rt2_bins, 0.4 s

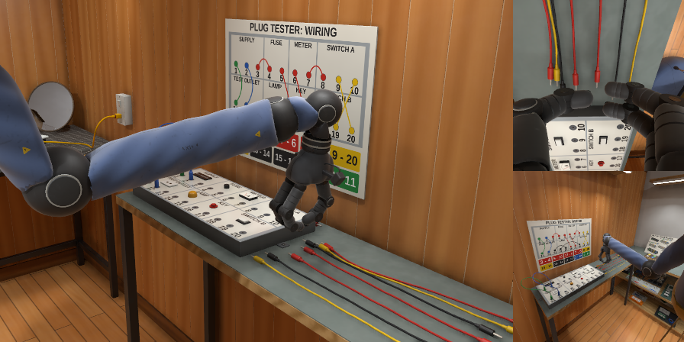R 861 -260 86, -8 13 -99, -99 -14 6, 13, tips 0 -19 159, 15 17 160, -15 17 160. Base. Camera 244 -1148 546, 47 83 -30, 87 -49 1

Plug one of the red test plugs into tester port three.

0 128 126 119 128 128 128 232 128 128 128 128 128 128 128 128 128 128 128 128
